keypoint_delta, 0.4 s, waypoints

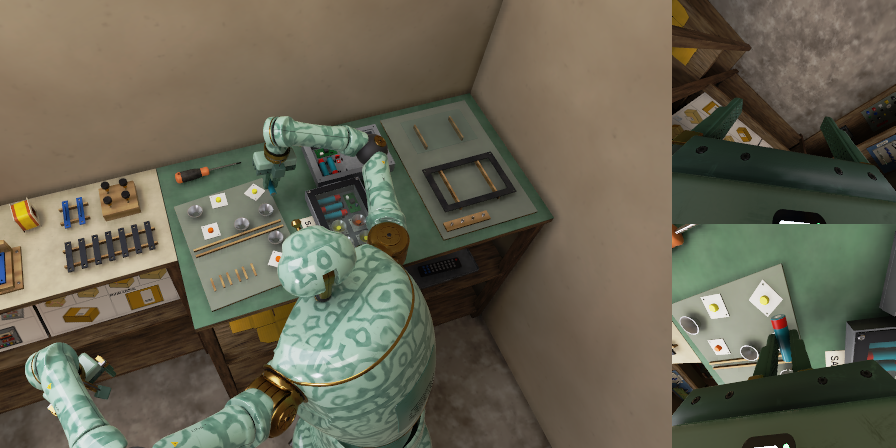R -128 1246 916, -17 98 -7, 91 18 36, 17. L -496 1258 320, 1 100 1, -56 1 -83, 110. Base. Camera 2138, 4 85 53, 100 -5 0

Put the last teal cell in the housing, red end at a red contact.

R634502596490496496475497489 L500500500500500499500500499 B500500500
